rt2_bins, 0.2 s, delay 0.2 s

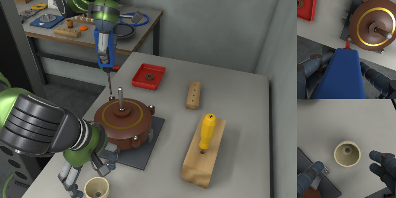R 436 -299 88, 1 1 -100, -50 -87 -1, 76, tips 0 -47 146, 12 46 147, -12 46 146. L 355 -32 237, -13 3 -99, 25 -97 -7, 35, tips 0 24 143, 12 -28 146, -12 -28 146. Base. Camera 652 -562 597, -24 71 -66, 95 32 0

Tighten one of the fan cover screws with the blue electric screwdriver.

0 129 128 128 128 128 128 100 128 128 128 128 128 128 128 128 128 128 128 128 128 128 128 215 128 128 128 128 128 128 128 128 128 128 128 128
